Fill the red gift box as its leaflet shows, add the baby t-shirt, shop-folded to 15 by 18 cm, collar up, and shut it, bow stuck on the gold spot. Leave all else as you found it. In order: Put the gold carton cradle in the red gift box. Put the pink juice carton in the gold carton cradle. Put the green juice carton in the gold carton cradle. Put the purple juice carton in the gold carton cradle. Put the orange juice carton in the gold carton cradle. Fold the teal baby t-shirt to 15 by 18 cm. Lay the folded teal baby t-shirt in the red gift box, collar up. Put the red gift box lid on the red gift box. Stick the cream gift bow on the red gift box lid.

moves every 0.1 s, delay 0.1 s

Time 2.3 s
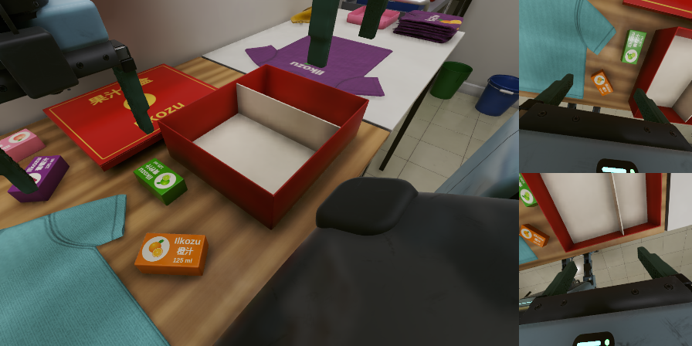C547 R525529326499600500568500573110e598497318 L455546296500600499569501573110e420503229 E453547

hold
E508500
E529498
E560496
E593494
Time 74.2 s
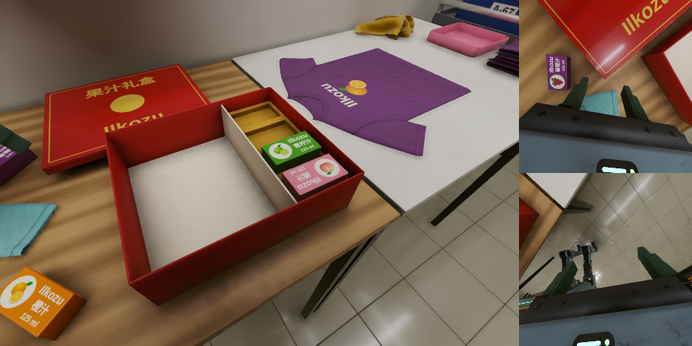C548 R589529272500600501600500495110e630497210 L404562317511596526592500461060e356534244 E503549

L469510505501494500500
L472510505501496500500
L473511506
L474513507500498500500
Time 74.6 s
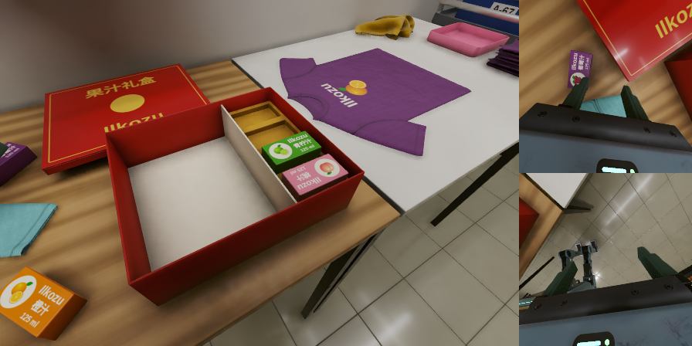C548 R589529272500600501600500495110e630497211 L390567319509595528595500469060e354538236 E503549

L476513508
L478513508500498500500
L483510507
L489508505500499501500
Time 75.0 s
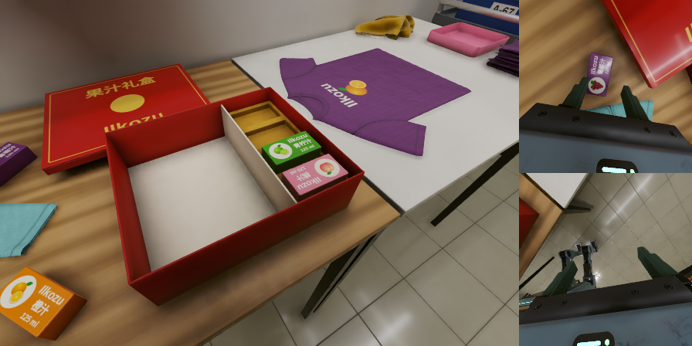C548 R589529272500600501600500495110e630497211 L380572322509595528596499471060e353539235 E503549

L494504503500499501500
hold
hold
hold
L500505502
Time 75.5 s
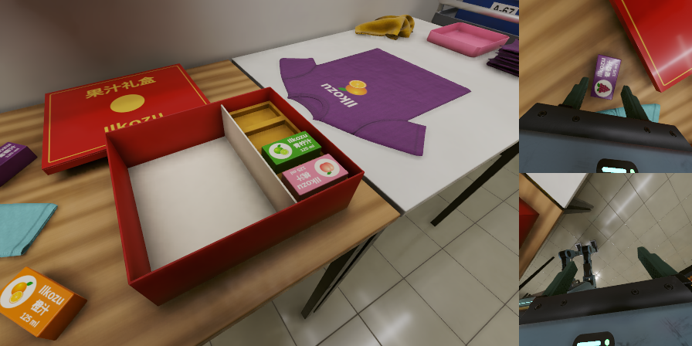C548 R589529272500600501600500495110e630497211 L379573323508596528596500472060e353539235 E503549

L500511505500499500500
L500514506
L500513505500499500500
L500512503
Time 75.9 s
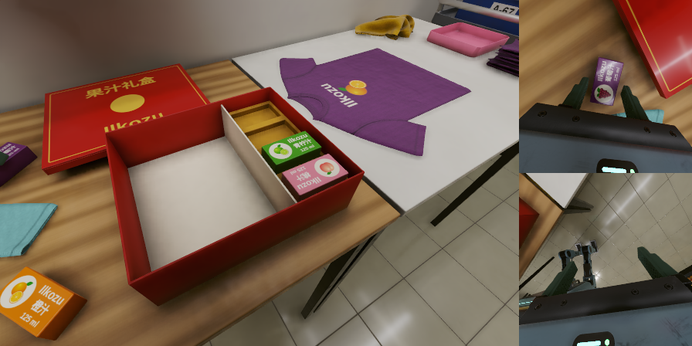C548 R589529272500600501600500495110e630497210 L379578325508596528596500473060e353540236 E503549

L500511502
L500510502
L500509502
L500506501
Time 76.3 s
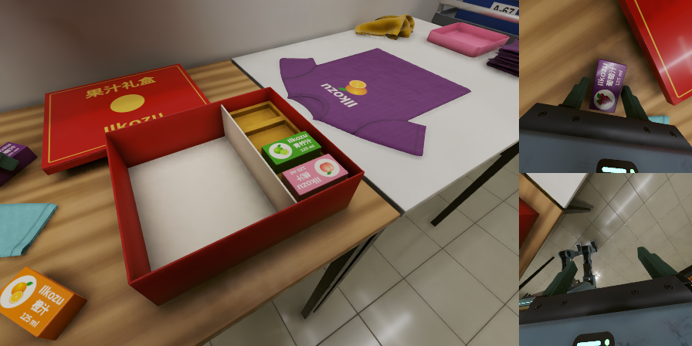C548 R589529272500600501600500495110e630497211 L379583326508596528596500473060e354540237 E503549

hold
hold
L500500500500500500496
hold
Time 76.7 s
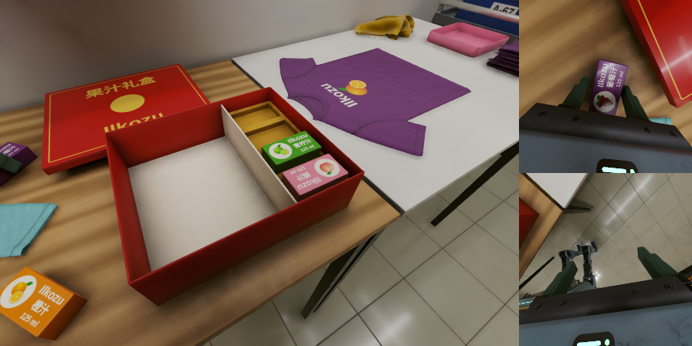C548 R589529272500600501600500495110e630497211 L379583326508596528596500473055e354541237 E503549

L500500500500500500496
hold
L500500500500500500496
hold
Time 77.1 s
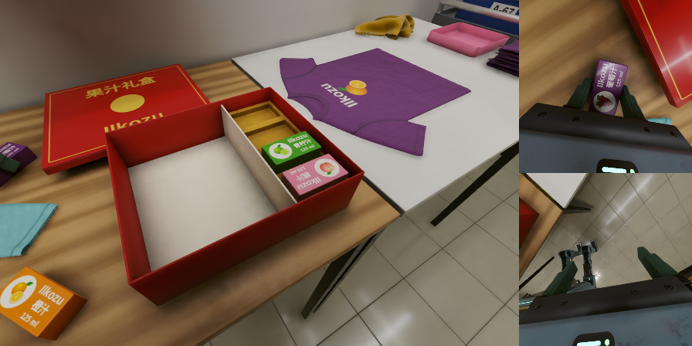C548 R589529272500600501600500495110e630497211 L379583326508596528596500473048e354541237 E503549

L500500500500500500496
hold
L500500500500500500496
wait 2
L499495499
L498490498
L498484496
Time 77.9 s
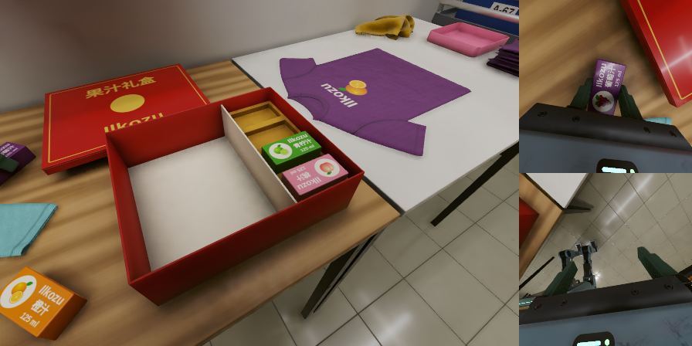C548 R589529272500600501600500495110e630497210 L379582326508596528596500473045e354540236 E503549

L500479495
L506476493
L513475492
L523475490
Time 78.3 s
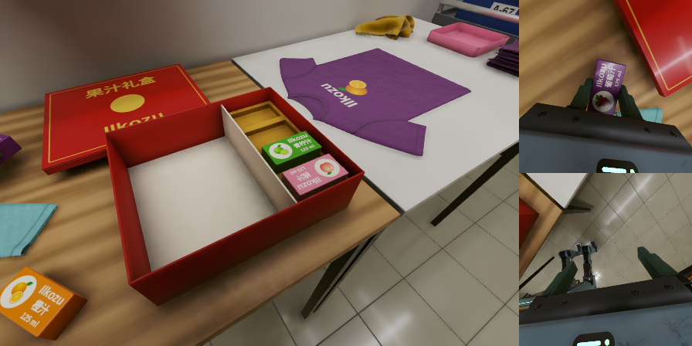C548 R589529272500600501600500495110e630497211 L379574324508595529596500473045e353540236 E503549

L531475488
L536477488e503491507
L537481489500501499500e504490509
L537484492500505499500e505489512
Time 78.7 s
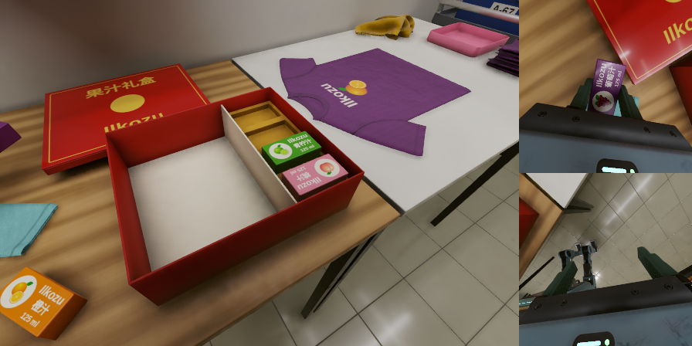C549 R589529272500600501600500495110e630497211 L391564319507596529596501473045e354537238 E503549

L536487493499508500500
L537487494500510500500
L539488495500510500500
L540489496500510500500
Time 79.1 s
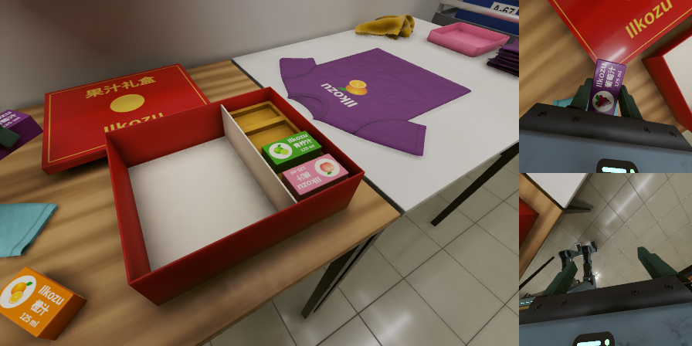C548 R589529272500600501600500495110e630497210 L407558316510596528593500464045e356533244 E503549

L541491498500510500500
L541492499500510499500
L541494500500510499500
L540496502500510500500e516487524
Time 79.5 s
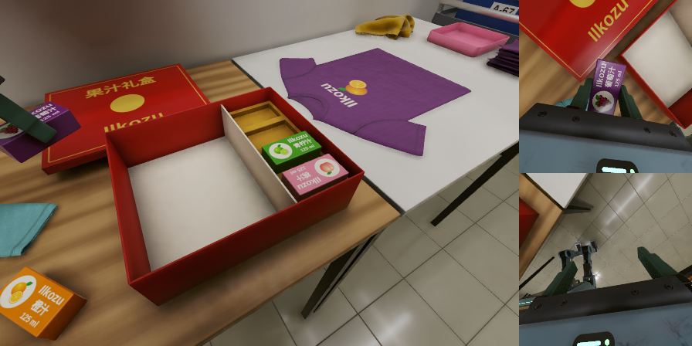C548 R589529272500600501600500495110e630497211 L427553314515596525586500449045e363527257 E503549

L539498504500510500500e518487524
L539498506500509499500e519489524
L540499507500508500500
L541499508500508500500
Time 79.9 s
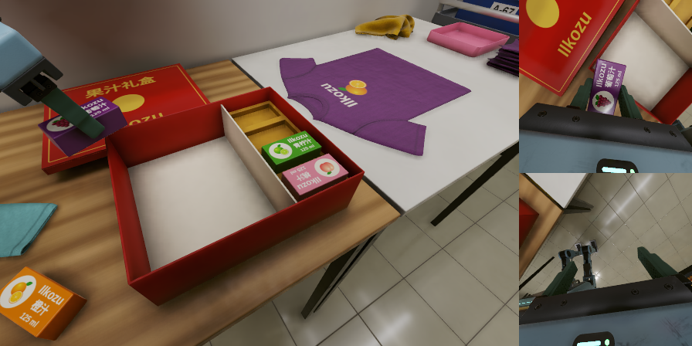C548 R589529272500600501600500495110e630497211 L442553316518596523579500438045e369523265 E503549

L542500509500509500500
L542500510500509499500
L542500510501508499500e530491523
L541501510501508500500
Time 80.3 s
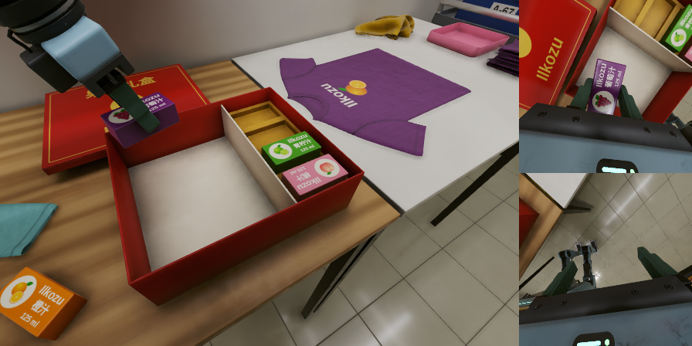C548 R589529272500600501600500495110e630497211 L463553320522596520569499427045e384519279 E503549

L540501511501508500500
L538501511500509500500
L536501511500509500500
L533501510500508499500e529498514
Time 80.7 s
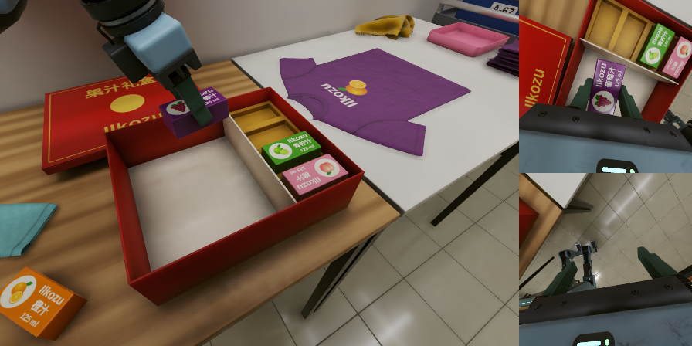C548 R589529272500600501600500495110e630497211 L478553324523596518560500420045e395518286 E503549

L531501510501508499500e527496511
L529501510501506500500e526499510
L527502509500503500500e526502510
L525503509500502500500e524501508
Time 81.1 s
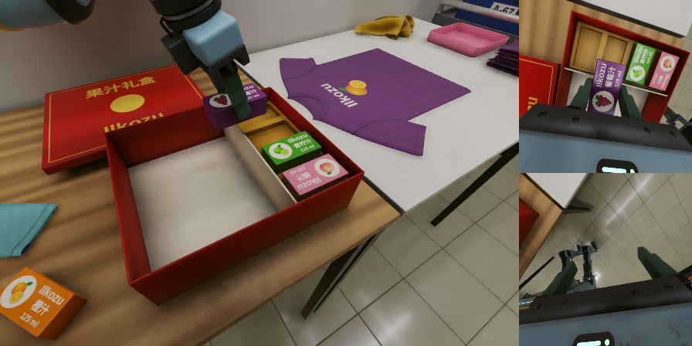C548 R589529272500600501600500495110e630497211 L493554329525596515550500414045e410518293 E503549

L523503509500502500500e524500507
L520505508500502500500e521502506
L516507507501502500500e514504504
L510509504e508505503
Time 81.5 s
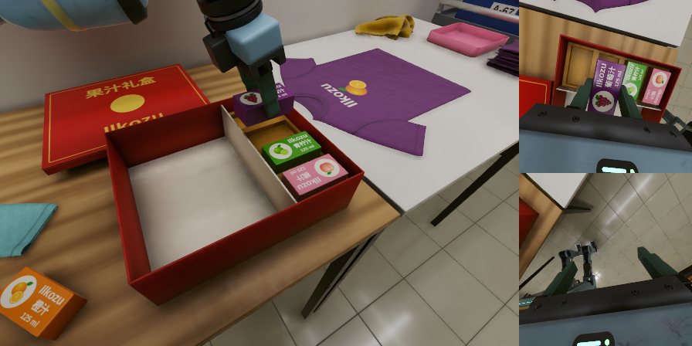C548 R589529272500600501600500495110e630497211 L503556333526596514548500412045e419519295 E503549

L504511502500501499500e502505502
L501511501
L500509500500500500500
L501505500
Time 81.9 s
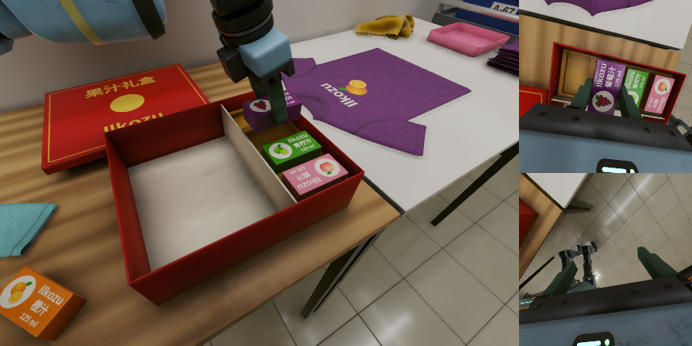C548 R589529272500600501600500495110e630497210 L505560334527595514547500411045e420520296 E503549

L500502500
L500500500
hold
L500500500
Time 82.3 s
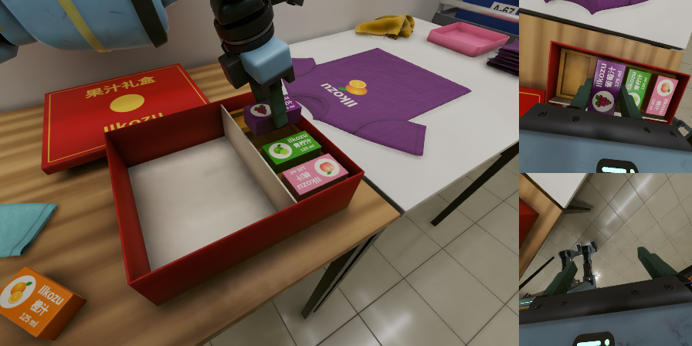C548 R589529272500600501600500495110e630497210 L505562334526596514547500412045e420521296 E503549

L499505499500501500500
L498510499
L499510500
L500508500
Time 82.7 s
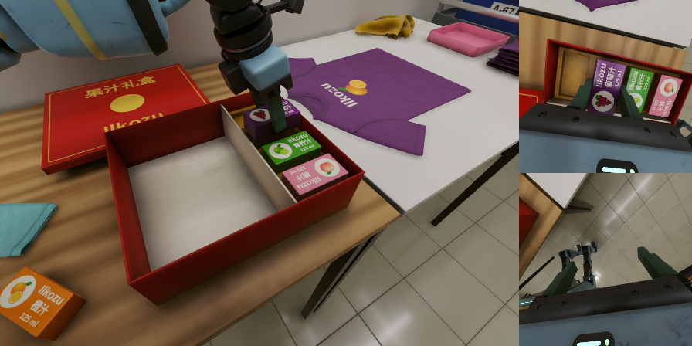C548 R589529272500600501600500495110e630497210 L504565334526596513546500411045e419523297 E503549

L500506500
L499506500
L499506500
L500506500
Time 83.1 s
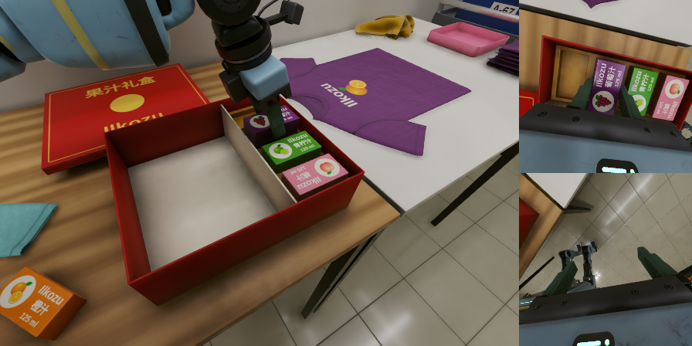C548 R589529272500600501600500495110e630497210 L504568334526596514546500411046e419524297 E503549

L500505500
L500507500
hold
hold
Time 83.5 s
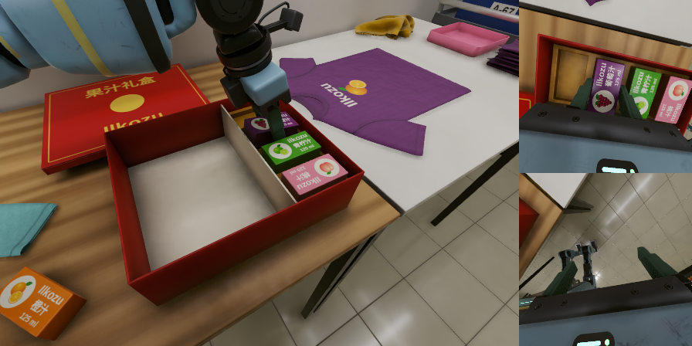C548 R589529272500600501600500495110e630497211 L504569334526595514546500411045e419525297 E503549

hold
L499502500500500500510
L499502500500500500506
hold
hold
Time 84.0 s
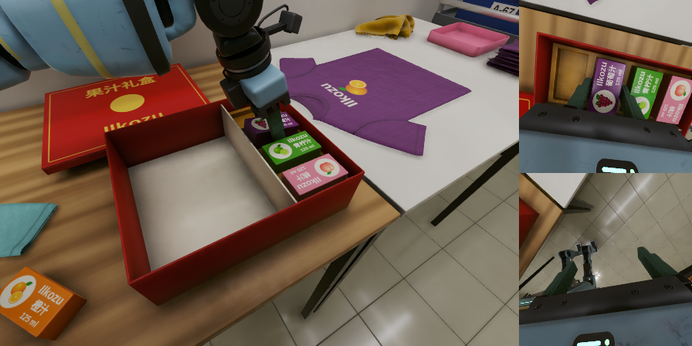C548 R589529272500600501600500495110e630497211 L504570334526595514546500411051e418525297 E503549

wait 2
L500496500
L500489500
L501481500
L501475499e503486497
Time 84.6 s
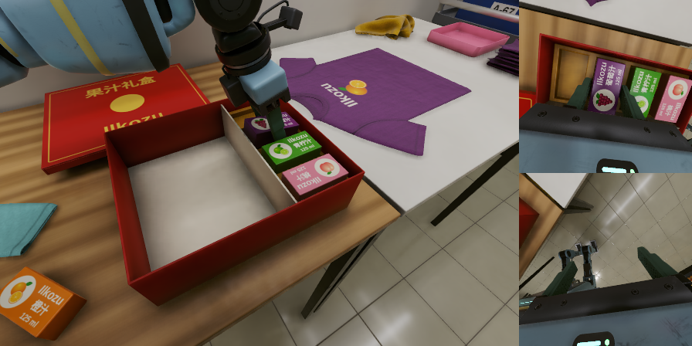C548 R589529272500600501600500495110e630497210 L504567334526595514546500411051e419523297 E503549

L500478499e503486497
L500488500
hold
hold
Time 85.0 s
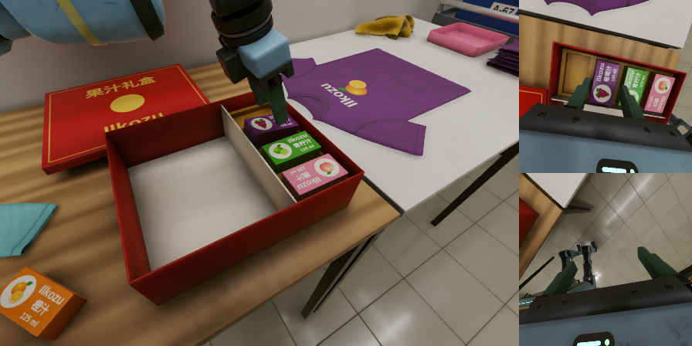C548 R589529272500600501600500495110e630497211 L504560334526596514546500411051e420520296 E503549

hold
L493497496500501500500
L484493492500502499500
L475489488500503499500
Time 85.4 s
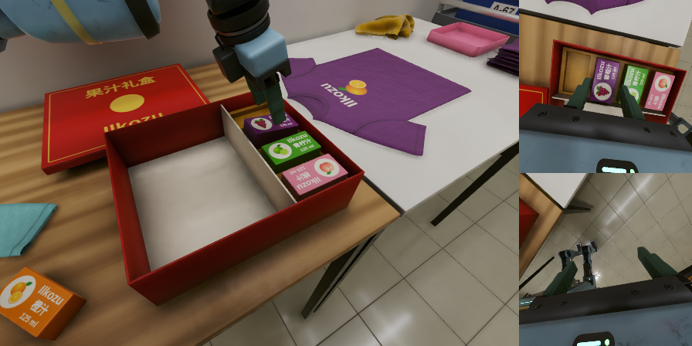C548 R589529272500600501600500495110e630497210 L501558332527595514545500411051e416520295 E503549

L469489484500504499500
L466492482501505499500
L466497482501507499503e463503486
L466500481500508499500e463505484
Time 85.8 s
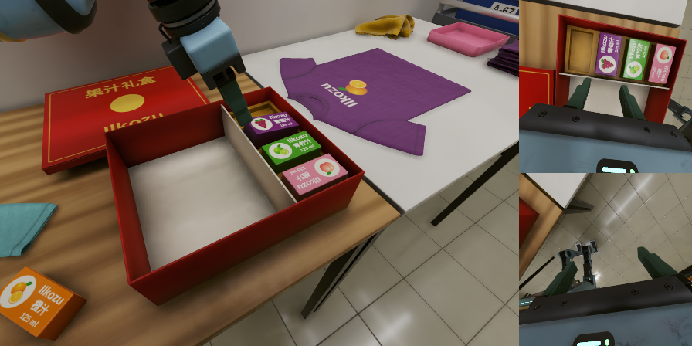C548 R589529272500600501600500495110e630497211 L487555325530595513538501407052e401521290 E503549

L466500480499509499503e464508483
L466501479499509499500e467508482
L466501478500509499500
L466500477500509499500
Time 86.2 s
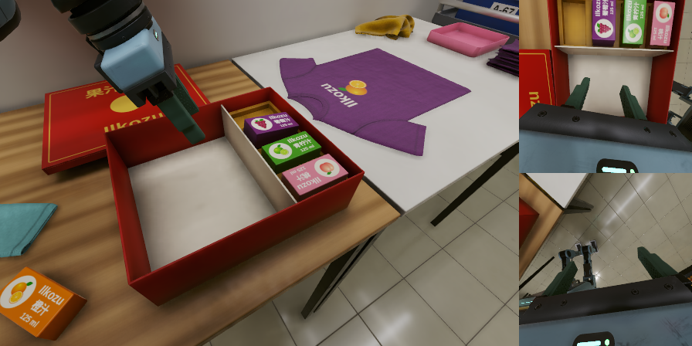C548 R589529272500600501600500495110e630497210 L472555316533594508525500403055e385524282 E503549

L466501476500509499504
L467501476500509499500
L467501476500509499500
L468501476500509499500e473507470
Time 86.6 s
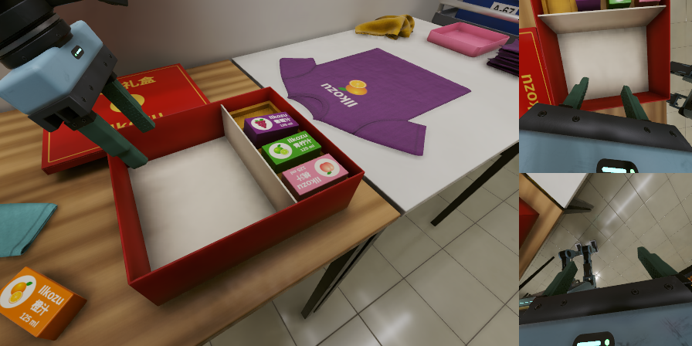C548 R589529272500600501600500495110e630497210 L459555307535593505513500401059e375528274 E503549

L469502476500509499500
L470502475500510499500
L470503474500511500503
L469505472500512500500
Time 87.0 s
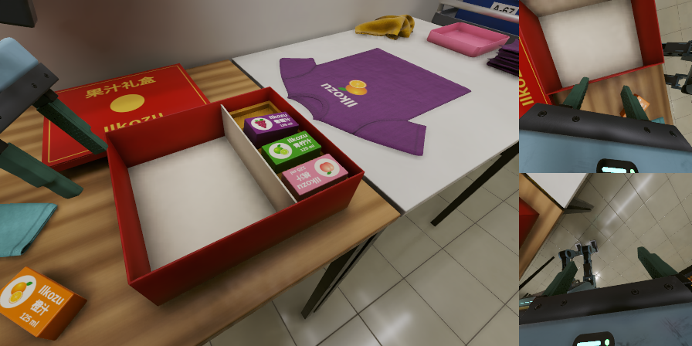C548 R589529272500600501600500495110e630497210 L444556294537593499497501400061e362532257 E503549

L469509470499513500500
L471512468499514500500
L474515468500514500500
L481516471500513500500
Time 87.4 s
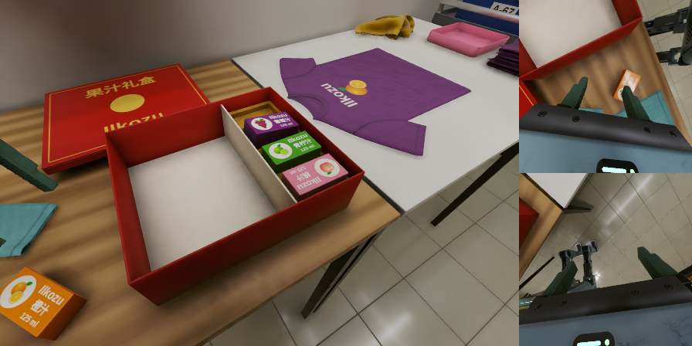C548 R589529272500600501600500495110e630497210 L432561281537593492476501403062e355537240 E503549

L487518475500512501500
L492520479500508501500
L496521482499505500500
L499519487499503500500
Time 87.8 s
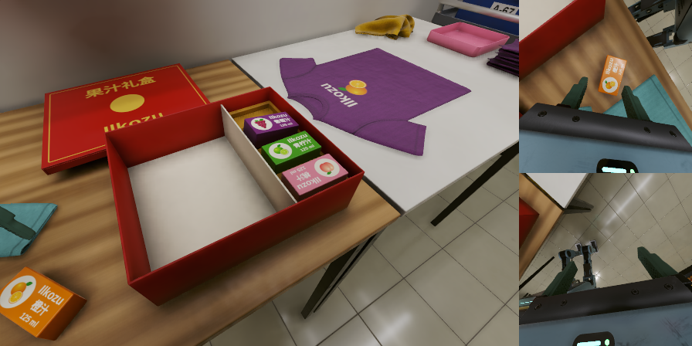C548 R589529272500600501600500495110e630497211 L428570271535593486464500407062e352540230 E503549

L500514493500502500500
L501508496
hold
hold
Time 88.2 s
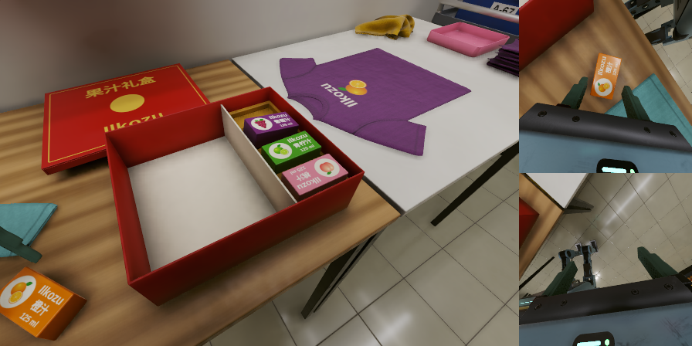C548 R589529272500600501600500495110e630497210 L428574269535593486462500408062e352540227 E503549

hold
L503505499500501499500
L506510498499501498500
L508512497498501497500
L508512496499501497500
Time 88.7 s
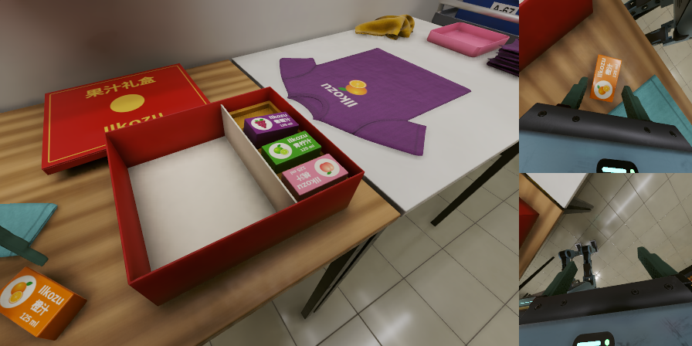C548 R589529272500600501600500495110e630497211 L429576268536592485461500408062e352541227 E503549

L506511497
L503510499
L502510500
L501510499
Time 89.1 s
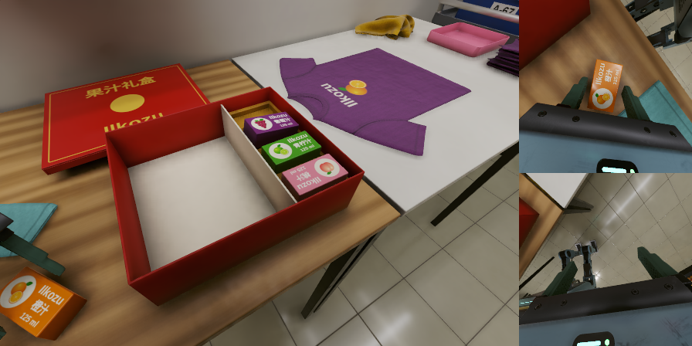C548 R589529272500600501600500495110e630497211 L432581267538591484460500408062e352541227 E503549

L500506500
L500502500
hold
L500500500500500500496
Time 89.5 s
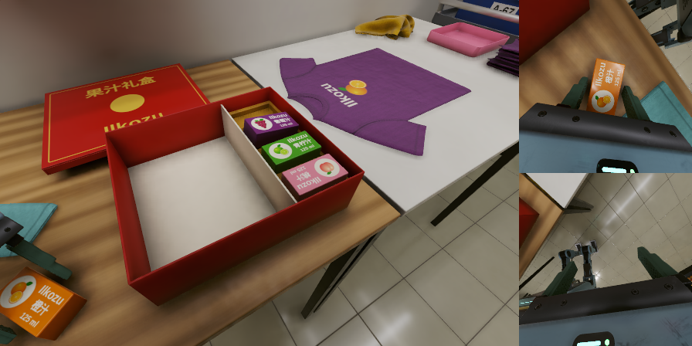C548 R589529272500600501600500495110e630497211 L432583267538591484460500408062e352542227 E503549

hold
L500500500500500500496
hold
L500500500500500500496
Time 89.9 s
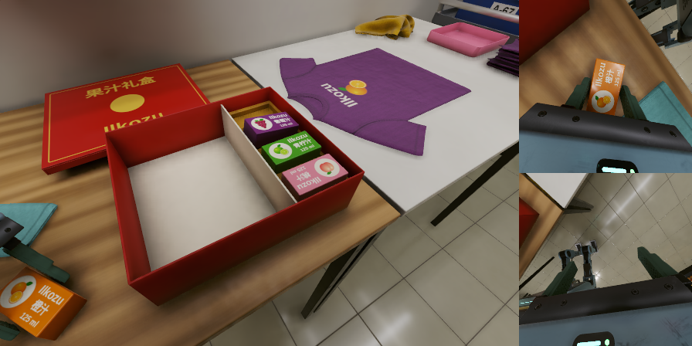C548 R589529272500600501600500495110e630497211 L432583267538591484460500408055e352542227 E503549

hold
L500500500500500500496
hold
L500500500500500500496
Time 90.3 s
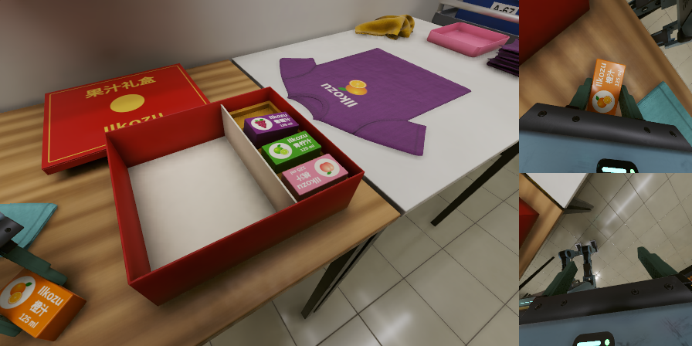C548 R589529272500600501600500495110e630497211 L432583267538591484460500408046e352542227 E503549

hold
L500500500500500500496
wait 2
L498496500
L497491500
L496485501
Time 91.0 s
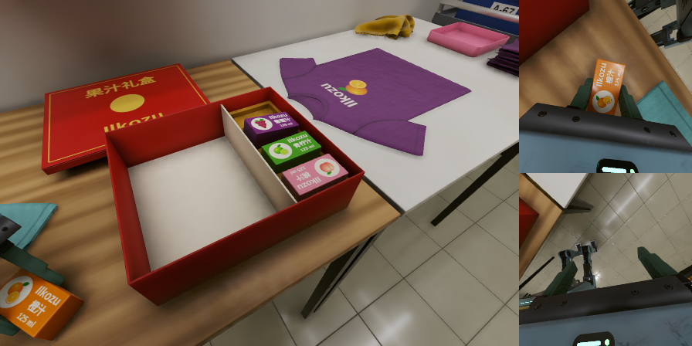C548 R589529272500600501600500495110e630497210 L431582267538591484460500408045e352541226 E503549

L495479503
L496473506
L497468510
L497465516
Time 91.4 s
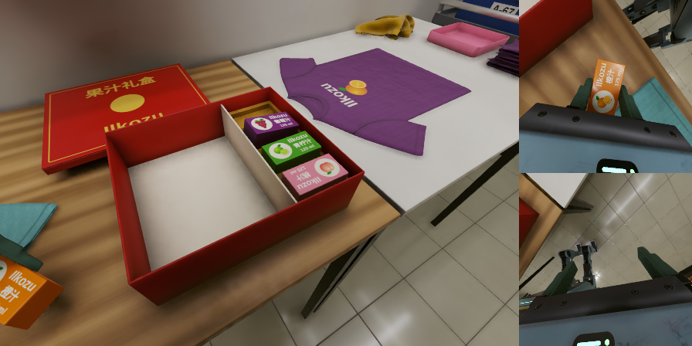C548 R589529272500600501600500495110e630497211 L429571270538591484461500408045e352540229 E503549

L499465520499499500500
L503471521499496500500e506491524
Re500498500 L507479522500491500500e506490520
L515484526500487500500e508491524
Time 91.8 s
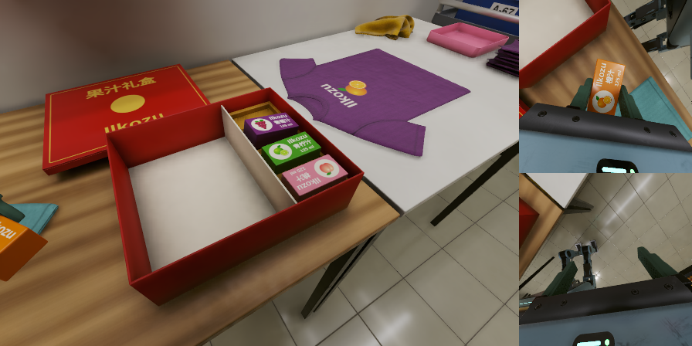C548 R589529272500600501600500495110e630497211 L430559279539591486467500406045e355538240 E503549

L523487529500485499500e510493529
L528489531500485500500e514491534
L531491532500484500500e516490534
L531495532501485500500e516491531
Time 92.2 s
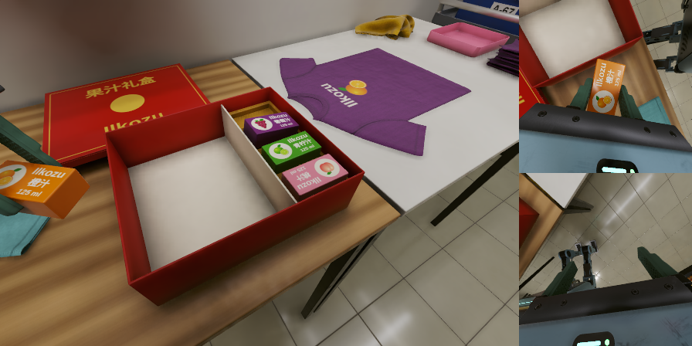C548 R589529272500600501600500495110e630497210 L442553292541591495489499401045e361533254 E503549

L529498531501487500500e518490529
L528499531500489499500
L527500531500490499500
L528500531500491500500
